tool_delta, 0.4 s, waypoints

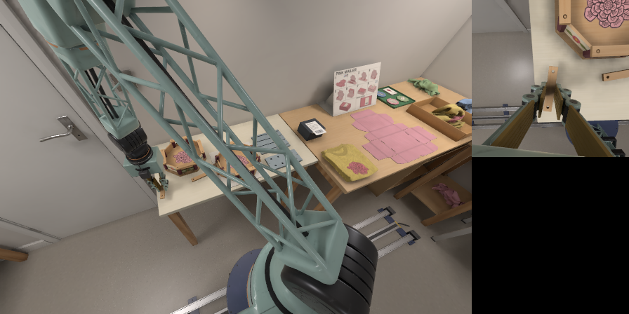R -361 747 420, -1 100 1, 98 0 19, 19. Camera 807, 0 78 63, 100 0 0

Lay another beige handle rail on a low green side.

R524578456500499495482
